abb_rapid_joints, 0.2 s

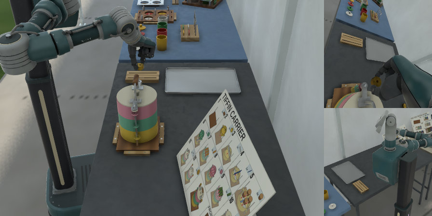R joints 103 117 -100 134 106 -65 -32, 294 -323 249, -2 -1 -100, 69 72 -2, 11, tips 16 28 124, 16 64 125, 7 45 62, -10 43 56, -22 42 51. Torso joints 772. Base. Camera 125 -1462 867, 17 80 -58, 97 -22 -1
MoveAbsJ [103.1,117.3,-99.8,133.9,105.7,-64.9,-32.4], vmax, fine, tool0;
g_MoveTo 11.4;
Set_thumb [15.6,28.3,124.3];
Set_index [15.7,64.4,125.3];
Set_middle [6.8,45.0,62.4];
Set_ring [-10.0,42.9,56.1];
Set_little [-21.8,41.7,51.2];
Set_torso [772.4];
Set_base [0.0,0.0,0.0];

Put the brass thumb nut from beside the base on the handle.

MoveAbsJ [102.6,118.0,-100.5,134.2,105.2,-64.2,-33.0], vmax, fine, tool0;
g_MoveTo 0.0;
Set_thumb [17.2,43.4,120.2];
Set_index [17.6,49.8,121.0];
Set_middle [6.7,44.6,63.1];
Set_ring [-10.3,43.5,56.4];
Set_little [-21.0,41.7,50.9];
Set_base [-0.2,0.0,0.0];
